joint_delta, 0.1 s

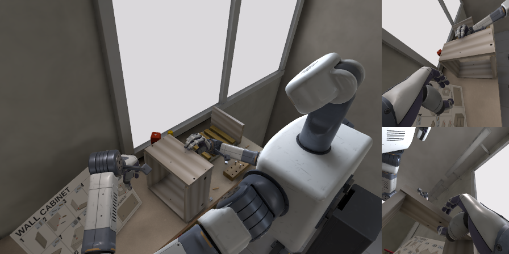R joints 19 11 -24 69 147 -81 -107, 483 -1 252, 1 100 1, 0 -1 100, 38, tips 15 21 124, 23 73 125, 7 74 125, -10 41 58, -22 40 53. L joints 31 70 -22 119 88 -71 -14, 461 284 318, 0 0 -100, -64 77 0, 36, tips 15 -21 124, 24 -73 126, 7 -73 125, -10 -40 66, -22 -39 59. Torso joints 919. Base. Camera -71 545 1031, 54 -55 -64, -69 -73 4

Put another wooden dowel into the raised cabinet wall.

R490520539501497466526503t500498500i500501500m499501500r500500502l500499503 L500500500500500500500499t500500500m500500500r500500500l500500500 B500500500
